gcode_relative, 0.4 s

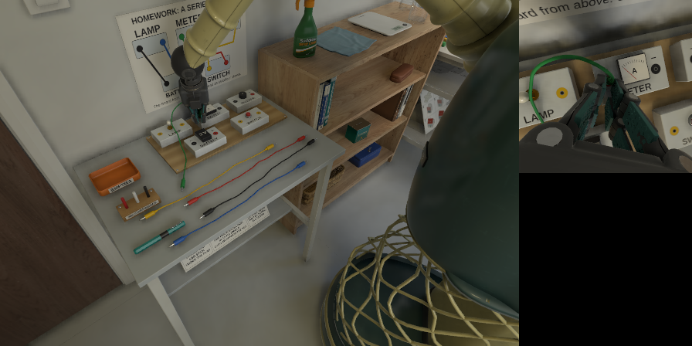R 851 -120 63, 17 -29 -94, -85 -53 1, 11. Base. Camera 344 580 647, 27 -64 -72, -92 -38 0

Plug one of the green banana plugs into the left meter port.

G91 G1 X-0.1 Y0.5 Z0.7 A0.0 B0.0 C0.0 S26.8
